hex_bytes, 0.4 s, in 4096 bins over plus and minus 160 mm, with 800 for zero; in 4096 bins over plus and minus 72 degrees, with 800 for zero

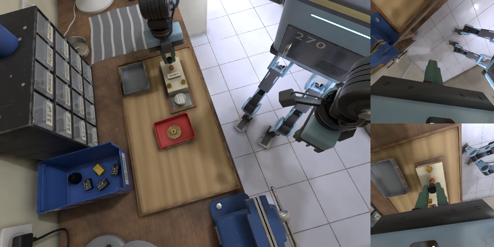R -107 532 446, 0 100 -1, 97 0 25, 19. L 233 447 127, 0 100 -1, 58 0 81, 0. Base. Camera 1532, -9 93 35, 100 9 0

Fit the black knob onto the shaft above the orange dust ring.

80080285E800800800FFF800800800800800800FF9800800800
